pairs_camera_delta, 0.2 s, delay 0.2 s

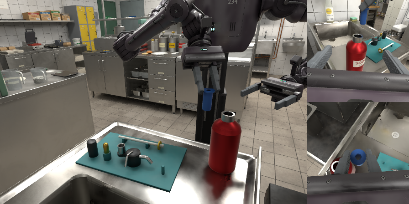R 148 -38 509, 8 93 -36, -99 5 -9, 33. L 336 -11 597, -88 34 -32, -43 -33 84, 110. Base. Camera 1299, -3 -93 -38

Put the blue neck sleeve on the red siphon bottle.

R: position x=+67 y=+1 z=+16 rotation rx=+0.1 ry=-3.5 rz=-1.7 grip=-9 | L: position x=+1 y=+0 z=+0 | base forward=+0 left=+0 turn_left=+0.0
